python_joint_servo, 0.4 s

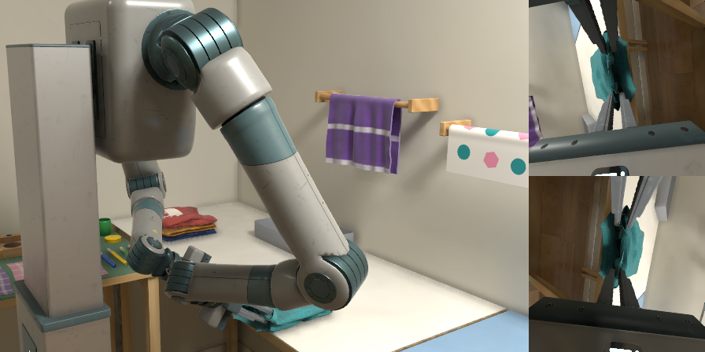R joints 26 24 -119 113 -42 -97 22, 320 -51 43, 83 14 -54, 55 0 84, 12. L joints 26 26 -119 114 -45 -96 22, 314 69 43, 83 -14 -54, -54 0 -84, 14. Torso joints 884. Base. Camera -386 -1113 631, 54 82 -20, 83 -55 1
right.servo_j([0.458, 0.416, -2.072, 1.975, -0.742, -1.699, 0.377])
right.gripper.move(0.012)
left.servo_j([0.445, 0.461, -2.077, 1.993, -0.781, -1.683, 0.382])
left.gripper.move(0.014)
torso.move(0.884)
base.move(0.000, 0.000, 0.000)

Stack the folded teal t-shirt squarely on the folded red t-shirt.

right.servo_j([0.439, 0.426, -2.058, 1.977, -0.774, -1.689, 0.356])
right.gripper.move(0.024)
left.servo_j([0.433, 0.459, -2.070, 1.995, -0.796, -1.702, 0.371])
left.gripper.move(0.024)
base.move(0.000, 0.000, 0.001)
